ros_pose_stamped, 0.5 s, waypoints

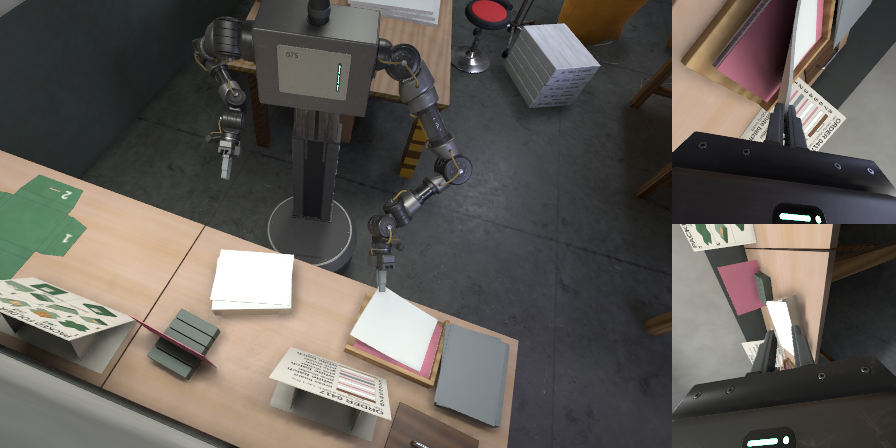R 257 -299 207, 87 0 -50, -50 0 -87, 22. L 604 308 167, 80 14 -58, 52 34 79, 4. Base. Camera 1125 110 1386, -52 1 -85, -10 99 8
right_pose: {position: {x: 0.2575, y: -0.2985, z: 0.2072}, orientation: {x: -0.612, y: 0.613, z: -0.352, w: 0.354}}
right_gripper: {position: 0.0219}
left_pose: {position: {x: 0.6041, y: 0.3082, z: 0.1674}, orientation: {x: 0.485, y: 0.746, z: 0.310, w: 0.334}}
left_gripper: {position: 0.0039}
base: {forward: 0.0000, left: 0.0000, turn_left: 0.000}

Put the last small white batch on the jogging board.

right_pose: {position: {x: 0.2579, y: -0.2979, z: 0.2069}, orientation: {x: -0.609, y: 0.616, z: -0.354, w: 0.353}}
left_pose: {position: {x: 0.5907, y: 0.2917, z: 0.0974}, orientation: {x: 0.501, y: 0.710, z: 0.366, w: 0.333}}
left_gripper: {position: 0.0003}
base: {forward: -0.0001, left: 0.0000, turn_left: 0.000}
